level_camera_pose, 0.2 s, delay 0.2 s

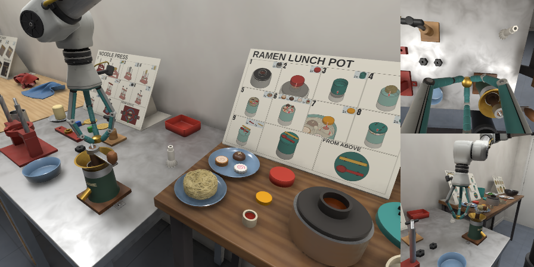R -288 315 564, 0 100 -1, 48 0 -88, 19, tips 0 -16 198, 13 7 199, -15 8 199. Camera 441, 0 47 88, 100 0 0
R428579391500600499548500412019t500500500i500500500m500500500

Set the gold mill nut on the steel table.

R425591400500600500518500402004t500516494i480487491m522487490
